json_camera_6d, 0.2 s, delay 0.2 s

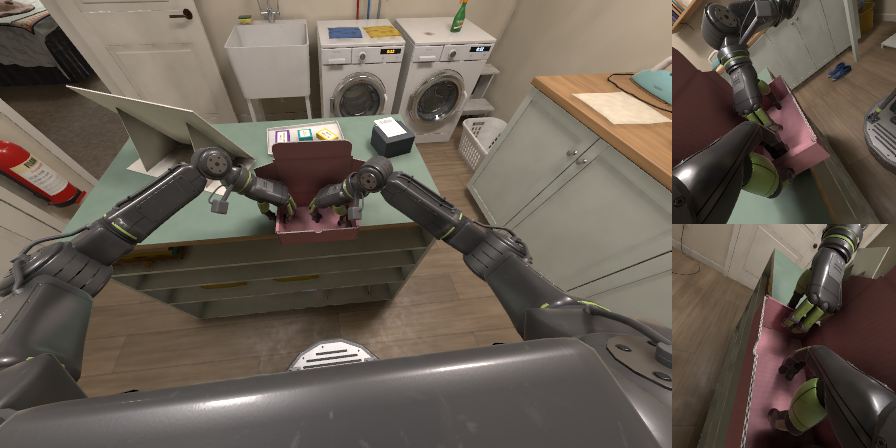R -21 -12 661, -1 57 82, -96 -24 15, 50, tips 13 14 124, 24 81 125, 6 78 125, -10 41 62, -21 39 56. L -156 -16 632, 0 57 82, -99 12 -9, 8, tips 15 -37 123, 23 -59 125, 6 -60 124, -10 -42 58, -22 -41 52. Base. Head -6 55. Camera 1403, 0 -57 -82
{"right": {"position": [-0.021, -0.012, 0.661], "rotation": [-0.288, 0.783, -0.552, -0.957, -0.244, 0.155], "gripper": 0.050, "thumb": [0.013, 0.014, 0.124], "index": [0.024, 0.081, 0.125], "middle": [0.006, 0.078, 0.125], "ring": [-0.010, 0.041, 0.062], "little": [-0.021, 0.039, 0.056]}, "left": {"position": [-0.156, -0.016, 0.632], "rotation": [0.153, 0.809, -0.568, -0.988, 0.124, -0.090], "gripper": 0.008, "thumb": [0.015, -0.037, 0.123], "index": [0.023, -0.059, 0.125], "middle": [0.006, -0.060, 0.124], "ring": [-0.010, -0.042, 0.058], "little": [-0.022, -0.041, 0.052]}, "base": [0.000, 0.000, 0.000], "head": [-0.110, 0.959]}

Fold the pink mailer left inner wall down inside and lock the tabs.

{"right": {"position": [-0.017, 0.000, 0.673], "rotation": [-0.289, 0.781, -0.553, -0.957, -0.228, 0.179], "gripper": 0.036, "thumb": [0.015, 0.017, 0.124], "index": [0.023, 0.077, 0.126], "middle": [0.006, 0.078, 0.125], "ring": [-0.010, 0.041, 0.063], "little": [-0.021, 0.039, 0.058]}, "left": {"position": [-0.156, -0.021, 0.628], "rotation": [0.154, 0.811, -0.564, -0.988, 0.126, -0.089], "gripper": 0.000, "thumb": [0.021, -0.070, 0.106], "index": [0.021, -0.042, 0.118], "middle": [0.006, -0.044, 0.117], "ring": [-0.010, -0.042, 0.057], "little": [-0.022, -0.042, 0.051]}, "base": [0.000, 0.000, 0.000], "head": [-0.109, 0.959]}
